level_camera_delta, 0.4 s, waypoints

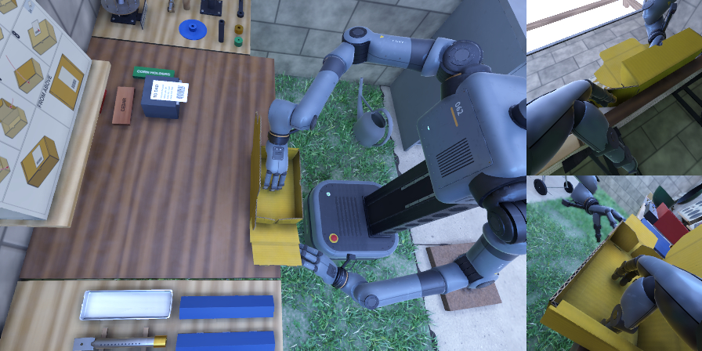R 177 858 368, -2 100 -1, 0 -1 -100, 81, tips 17 -2 124, 28 95 124, 6 95 124, -17 95 121. L 256 912 119, -81 46 35, 42 89 -18, 96, tips 17 13 122, 29 -102 125, 6 -106 125, -18 -107 121. Base. Camera 1636, 15 91 38, 99 -16 0

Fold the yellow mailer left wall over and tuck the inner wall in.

R500513502499500499496t499503500i500500500m500501501r500500500 L503480500491511483500t500500499i500496498m500499499r500501500
